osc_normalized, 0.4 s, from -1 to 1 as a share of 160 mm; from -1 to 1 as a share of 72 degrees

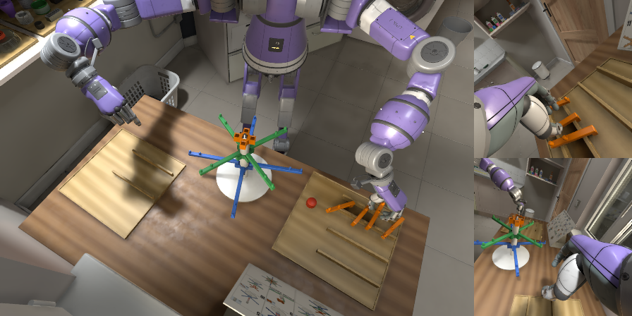R 479 -384 316, -11 24 -96, 68 73 11, 28, tips 15 17 125, 15 76 125, 6 44 74, -10 40 66. L 581 372 102, 2 2 -100, -52 -85 -3, 25, tips 15 -27 124, 24 -66 125, 6 -66 125, -10 -40 66. Base. Camera 930 -16 918, -51 -8 -86, -14 99 -1

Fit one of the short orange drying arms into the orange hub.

[0.000, 0.000, 0.000, 0.000, 0.000, 0.000, 0.40, 0.000, 0.000, 0.000, 0.000, 0.000, 0.000, 0.000, 0.000, 0.000, 0.000, 0.000, 0.000, 0.051, -0.004, -0.056, 0.000, 0.000, 0.000, 0.49, 0.000, 0.000, 0.000, 0.000, 0.000, 0.000, 0.000, 0.000, 0.000, 0.000, 0.000, 0.000, 0.000, 0.000, 0.000]
